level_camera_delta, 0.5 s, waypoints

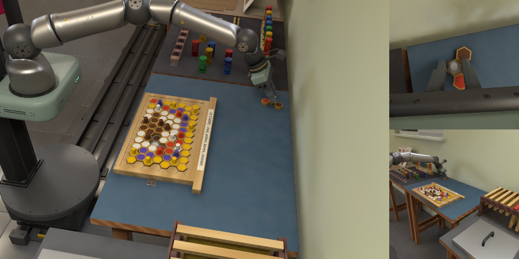R 317 752 1028, 54 83 -15, -26 0 -96, 26. Base. Camera 779, 4 67 74, 100 -6 0

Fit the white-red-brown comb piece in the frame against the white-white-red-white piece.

R500500500500500500474 B500500500
